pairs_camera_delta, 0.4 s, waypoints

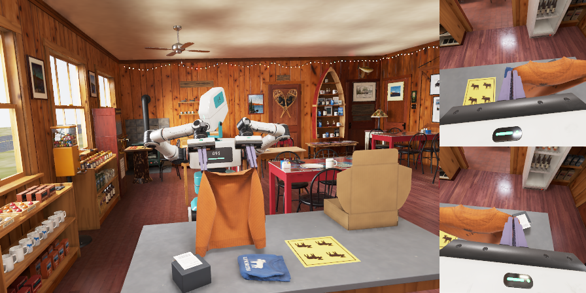R -70 102 1278, 12 77 -62, -99 9 -8, 4. L 154 91 1306, 12 78 -62, -99 2 -16, 4. Base. Camera 672, -4 -99 -13

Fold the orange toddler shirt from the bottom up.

R: position x=-3 y=+37 z=+45 rotation rx=-1.4 ry=+0.1 rz=-0.3 grip=-4 | L: position x=-3 y=+36 z=+45 rotation rx=-1.3 ry=+0.0 rz=-0.1 grip=-4 | base forward=+0 left=+0 turn_left=+0.0
